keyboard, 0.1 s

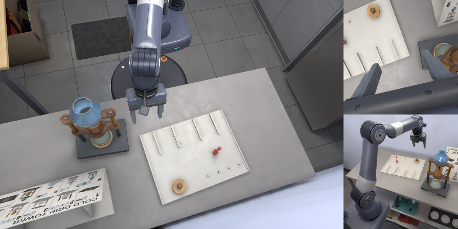R -12 750 292, 3 96 -27, -96 -5 -27, 74. Base. Camera 1103, 8 92 37, 100 -9 0

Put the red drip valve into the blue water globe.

> d21 f11 s2 i1 q2
